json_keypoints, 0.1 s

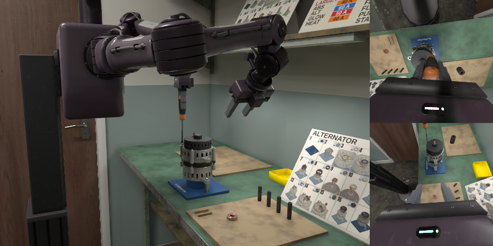R 431 -270 366, 0 71 -71, 100 0 0, 50. L 415 111 345, 0 0 -100, 20 98 0, 33. Base. Camera -87 -1055 494, 40 90 -17, 91 -40 0
{"right": {"points": [431.2, -355.3, 450.9, 396.4, -270.6, 366.0, 466.0, -270.3, 366.3]}, "left": {"points": [415.0, 110.9, 465.4, 420.6, 136.7, 345.4, 409.9, 84.9, 345.4]}, "base": [0.0, 0.0, 0.000]}

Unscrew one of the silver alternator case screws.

{"right": {"points": [431.5, -355.3, 450.9, 396.7, -270.7, 365.8, 466.3, -270.5, 366.1]}, "left": {"points": [415.3, 111.1, 462.0, 419.4, 132.1, 342.0, 410.7, 89.8, 342.0]}, "base": [0.0, 0.1, 0.000]}
